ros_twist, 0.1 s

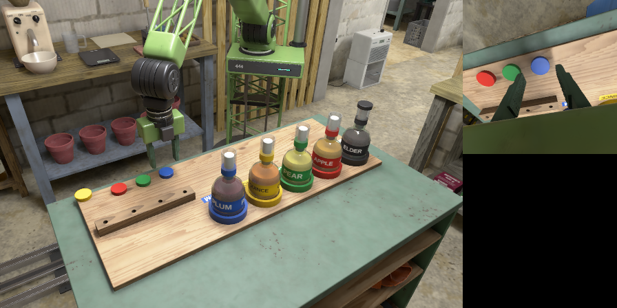R 988 -163 60, 0 0 -100, -66 75 0, 57. Base. Camera 1735 123 638, -81 -11 -58, -15 99 2

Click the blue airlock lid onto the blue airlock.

twist: {linear: {x: 0.000, y: -0.001, z: -0.078}, angular: {x: 0.00, y: 0.00, z: 0.00}}
gripper: {position: 0.057}
cmd_vel: {linear: {x: 0.000, y: 0.000}, angular: {z: 0.00}}
